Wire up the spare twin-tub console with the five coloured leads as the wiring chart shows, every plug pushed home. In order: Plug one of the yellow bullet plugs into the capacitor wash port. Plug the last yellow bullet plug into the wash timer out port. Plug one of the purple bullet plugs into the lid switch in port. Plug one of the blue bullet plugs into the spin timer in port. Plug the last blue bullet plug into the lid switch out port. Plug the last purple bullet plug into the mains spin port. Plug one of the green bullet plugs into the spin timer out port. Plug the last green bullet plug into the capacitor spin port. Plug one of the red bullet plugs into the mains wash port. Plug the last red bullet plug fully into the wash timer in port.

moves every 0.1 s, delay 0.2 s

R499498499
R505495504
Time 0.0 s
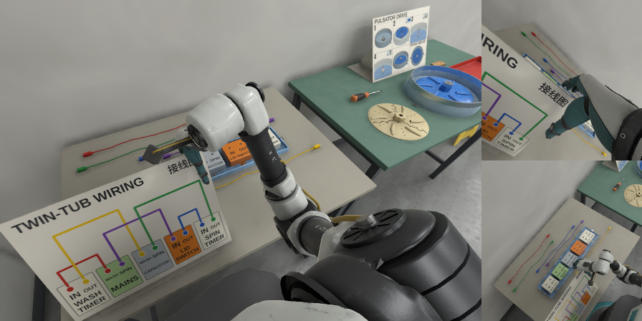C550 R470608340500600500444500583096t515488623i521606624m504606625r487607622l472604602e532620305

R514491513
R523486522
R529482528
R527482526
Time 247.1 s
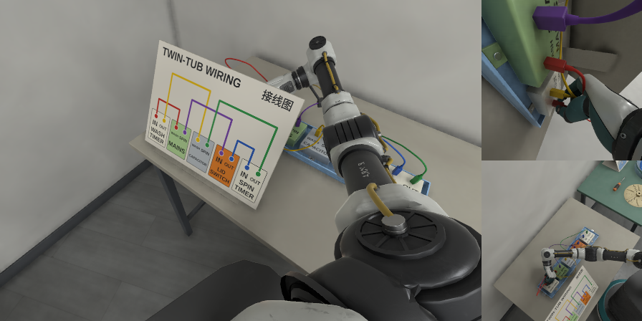C552 R518622410434559546443500418000t513538623i516559626m507545563r490543556l478542551e556583332

hold
hold
R499503499
R499499498
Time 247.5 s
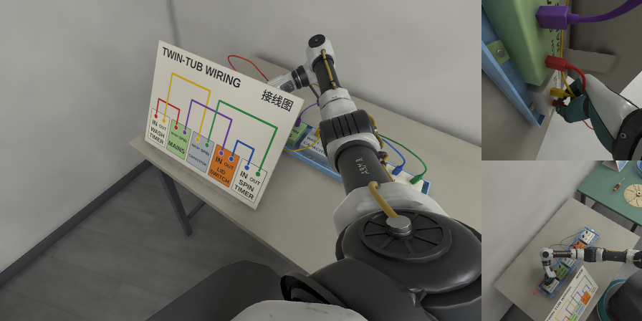C552 R518622410434559546443500418000t513538623i516559626m507545563r490543556l478542551e556583332

R499497498
R499496498
R499496498
hold
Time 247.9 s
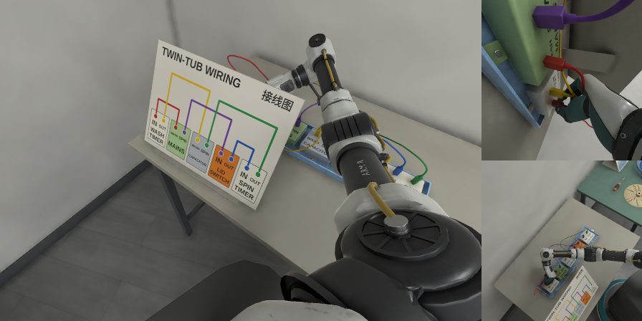C552 R517622409434560545443500418000t514538623i516559626m507545563r490543556l478542551e557584330

hold
R500496498
R500495498
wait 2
R500494498
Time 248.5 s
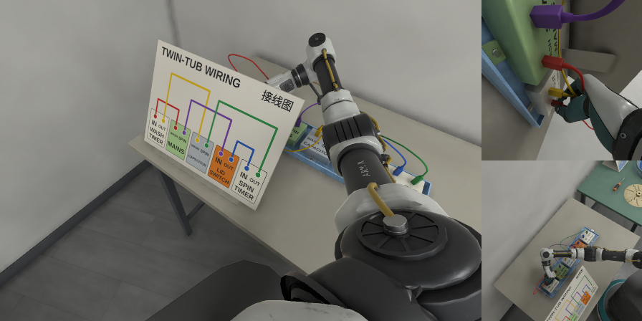C552 R517621408434560545443500418000t515538624i516559626m507545563r490543556l478542551e558584329

R500493498
R500493498
R500493497
hold
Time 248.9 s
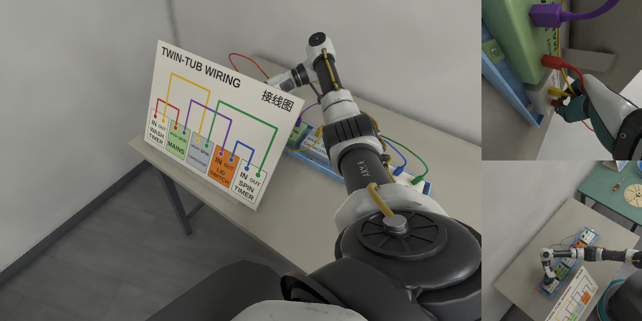C552 R517621408435560545443500418000t516538624i516559626m507545563r490543556l478542551e558584329

hold
hold
R500497497
R500500497
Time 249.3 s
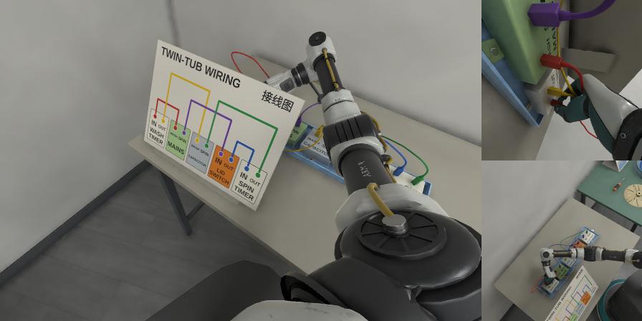C552 R517621408435560545443500418000t517538624i516559626m507545563r490543556l478542551e558584328

R500503496
R500506497
R500506497
hold
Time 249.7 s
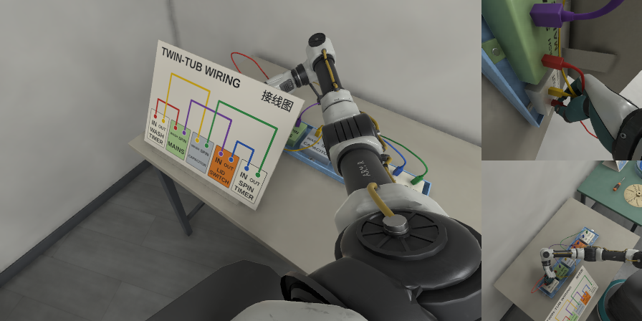C552 R517622409434560546443501418000t515538624i516559626m507545563r490543556l478542551e557584330

hold
hold
R499502497499500499500t506533483i508463480
R498499496498500498500t504523490i505473488m500500502r500499502l500500501
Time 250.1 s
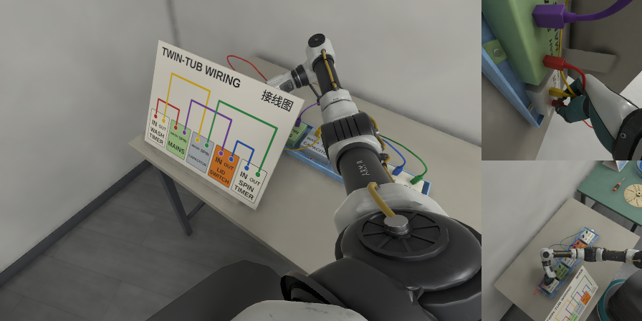C552 R517622409434559546443501418000t514538623i516559626m507545563r490543556l478542551e557584330

R498498497t502503498i502493497m500499508r500499504l501499503
R499498497t501491501i500506500m500499506r500498508l501498507
R499498497t501490501i499507500r500499505l501498506
Rt500490501i498508500m500500502
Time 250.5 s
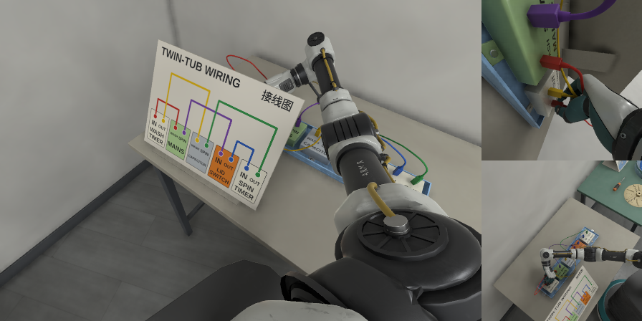C552 R517621408435561545443500418002t515535624i516560625m507543569r490541560l479541555e557584330

Rt500496500i499504500m500500502r500500502l500500502
Ri500501500m500500502l500500501
Rt500501500i500499500m500500502r500500502
Rm500500502
R500498497m499500502r500500501
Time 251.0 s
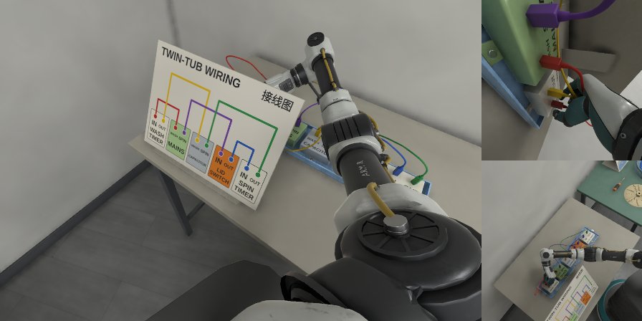C552 R517622408435561545443500418013t515527624i515566626m507543572r490541565l478540559e557584329

hold
Rm500500501
hold
hold
Rt500503500i500497500
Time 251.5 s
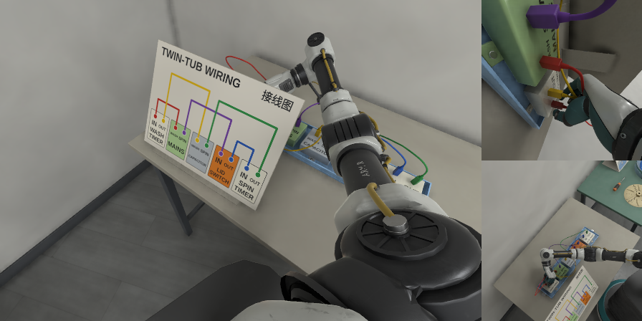C552 R517622408435562545443500418013t515527624i515566626m507543574r490541566l478540559e557584329

Rt500505500i501494500
Rt500505500
Rt500505500i501494500
Rt500504500i500494500
Rt500504500i500494500
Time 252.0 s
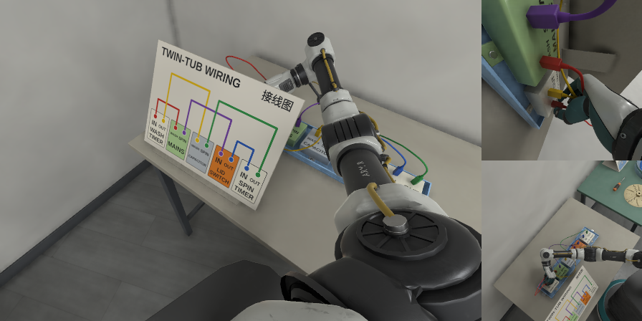C552 R517622408435562545443500418004t515533624i516560626m507543574r490541566l478540559e557584329

Rt500502499i500496499
R500498498t500507498i501492497m500500499r500500499l501500499
Rt501512496i502488495m500500497r500500497l501500497
Rt501513496i502488495
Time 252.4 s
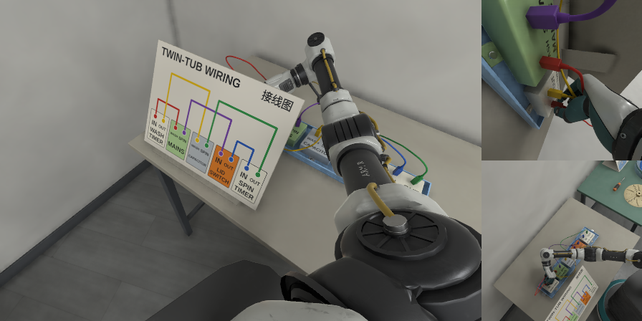C552 R517622408435562545443500418002t515534625i516558626m507543574r490541565l479540559e557584329

Rt501513496i502487496m500500497r500500497
Ri502487496m500500497r500500497l500500498
Rm500500497l500500498
Rt501514496i503486495m500500497r500500497l500501498
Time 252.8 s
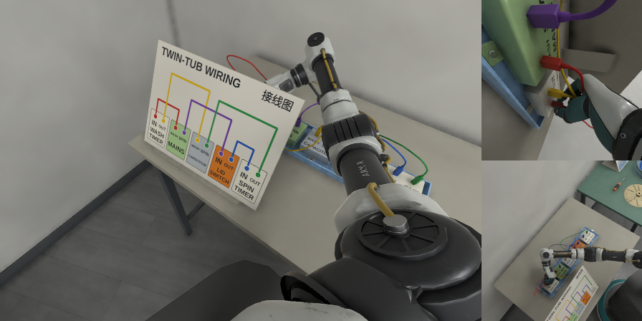C552 R517622408435561545443500418001t515535624i516558626m507544570r490540562l479540556e557584329

R500498498t502524490i505476489m500500497l500501498
R500499498t504535482i507465480m500500497r500501498l500501498
R500500499t505537481i508463478m500500497r500501498l500501498
R501502499
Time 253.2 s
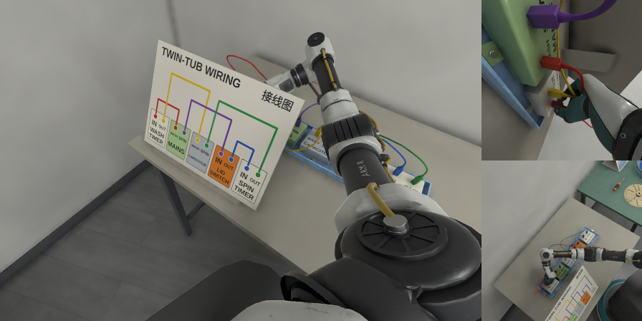C552 R517622408435561545443500418000t515536624i516557626m507544566r490541559l478541553e557584330

R501503499m500501498r500501498l500501499
R501505500
R500507500500504500500
R500508499499509499500
